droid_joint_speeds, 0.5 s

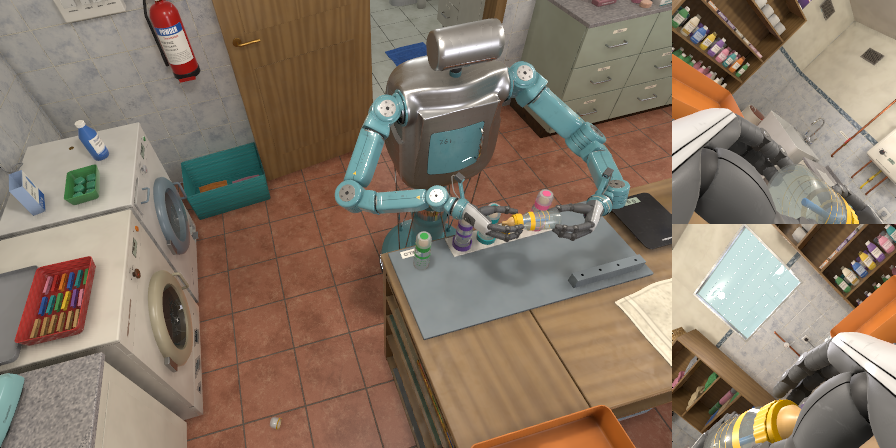R joints 54 41 -57 115 0 -30 149, 561 -35 1142, 29 96 0, 96 -29 0, 45, tips 14 16 124, 21 76 126, 4 77 125. L joints 63 33 -49 73 137 -45 14, 592 70 1138, -29 -96 1, -96 29 0, 44, tips 15 -17 124, 21 -76 126, 3 -75 125. Torso joints 322. Base. Camera 1177 -623 2063, -64 10 -76, 26 96 -9

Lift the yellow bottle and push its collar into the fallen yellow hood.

[-0.18, 0.28, 0.19, 0.15, 0.14, 0.16, -0.06, 0.38, 0.002, -0.012, 0.000, 0.000, 0.015, 0.000, 0.000, 0.014, 0.000, 0.03, 0.02, -0.02, 0.01, -0.03, 0.00, 0.01, 0.70, 0.000, 0.000, 0.000, 0.000, 0.000, 0.000, 0.000, 0.000, 0.000, 0.000, 0.000, 0.000, 0.000]
